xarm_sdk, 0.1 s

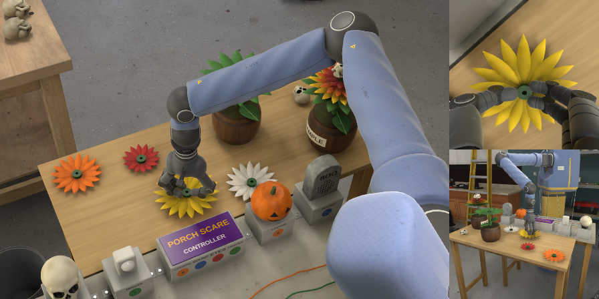R 726 -498 23, 1 0 -100, 96 29 1, 17, tips 0 -22 158, 15 18 160, -15 17 160. Base. Camera 99 415 1499, 32 -57 -76, -86 -51 2
arm.set_servo_cartesian([726.0, -498.4, 22.8, 179.6, 0.3, 107.0])
arm.set_gripper_position(93)
arm.move_thumb(0.0, -21.8, 157.9)
arm.move_index(15.2, 17.9, 159.8)
arm.move_middle(-15.2, 16.7, 160.5)
base.move(0.0, 0.0, 0.0)

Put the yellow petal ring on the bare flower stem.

arm.set_servo_cartesian([725.3, -506.2, 55.0, 179.7, 0.3, 107.0])
arm.set_gripper_position(10)
arm.move_thumb(0.0, -18.0, 156.3)
arm.move_index(15.2, 14.3, 157.9)
arm.move_middle(-15.2, 12.9, 158.8)
base.move(-0.1, 0.0, 0.0)
